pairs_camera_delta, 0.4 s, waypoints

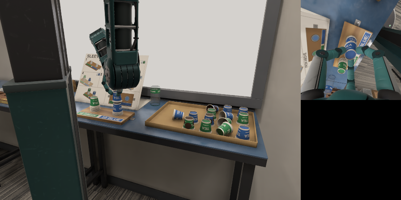R -154 -37 867, 1 95 31, -54 27 -80, 29, tips 0 -23 152, 20 12 152, -20 11 152. Base. Camera 356, -1 -95 -31

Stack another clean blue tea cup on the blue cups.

position x=-1 y=+37 z=+11 rotation rx=-0.1 ry=+0.0 rz=+0.0 grip=-15 thumb thumb_x=+0 thumb_y=+4 thumb_z=-2 index index_x=-6 index_y=-3 index_z=-2 middle middle_x=+6 middle_y=-3 middle_z=-2 | base forward=+0 left=+0 turn_left=+0.0
